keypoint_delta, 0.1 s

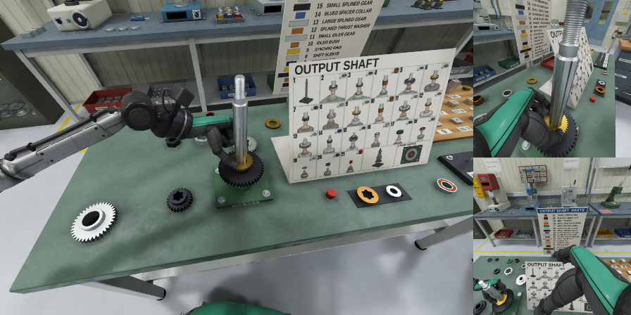R 300 -30 279, -61 79 7, 11 0 99, 96, tips 15 -12 123, 21 106 124, 4 106 125, -13 107 122, -28 104 102. L -2 315 284, 54 77 -33, -51 -1 -86, 23, tips 15 -21 124, 15 -73 126, 6 -45 63, -10 -43 56, -22 -42 51. Base. Camera 431, -2 75 66, 100 3 0

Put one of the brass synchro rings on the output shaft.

R500500500t500500500 L500501499502500504498500497t500504500i501495500m500501507r500502504l500502504 B500500500
